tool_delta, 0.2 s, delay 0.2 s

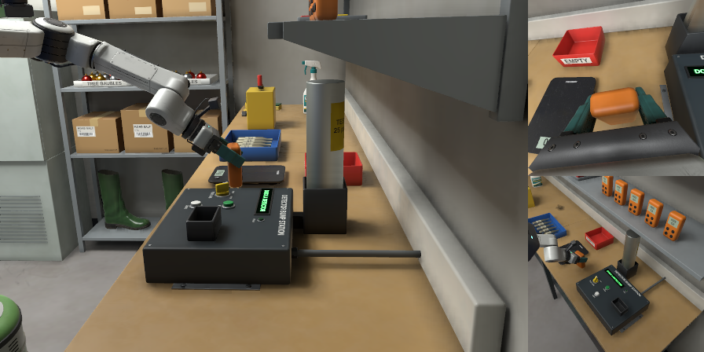R -78 323 1242, 79 61 10, 13 0 -99, 68. Camera 434, -1 29 96, 100 3 0

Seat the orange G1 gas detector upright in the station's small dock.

R556552444496500503491
